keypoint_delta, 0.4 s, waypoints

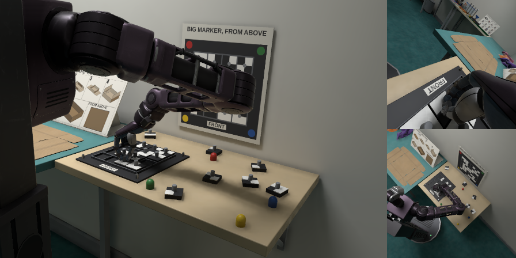R -182 369 919, 0 100 -4, -96 1 26, 5, tips 13 31 104, 20 49 105, 6 49 105, -9 34 50, -18 34 45. Base. Camera 404, 2 28 96, 100 -6 0

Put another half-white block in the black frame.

R500499500504501499495501501t500499500i500501500m500501500r500500499l501500500 B500500500
